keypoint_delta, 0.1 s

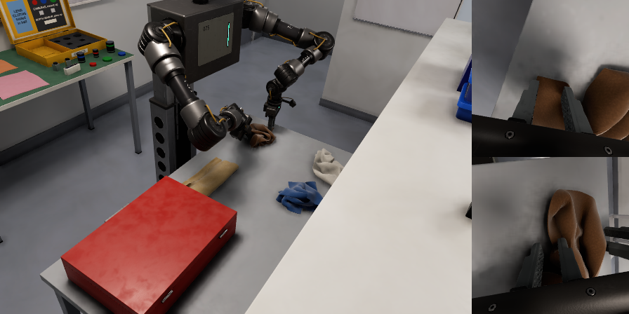R 113 918 1394, 35 77 54, 43 -64 63, 21. L 232 919 1483, 0 100 0, -34 0 -94, 32. Base. Camera 941, 4 60 80, 100 -7 0

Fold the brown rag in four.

R506501508 L500503500 B500500500
